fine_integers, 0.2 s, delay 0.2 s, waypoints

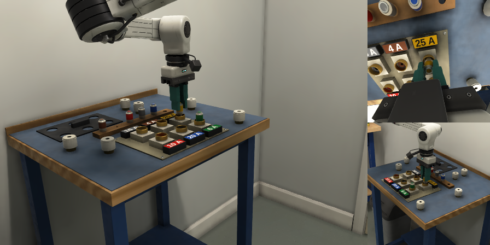R 566 -205 67, 0 0 -100, -53 -85 0, 20. Base. Camera 334 826 373, 20 -93 -32, -98 -20 -3
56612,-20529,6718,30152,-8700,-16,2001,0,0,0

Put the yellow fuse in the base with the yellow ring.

56566,-20528,5553,30163,-8699,-26,1399,8,18,0
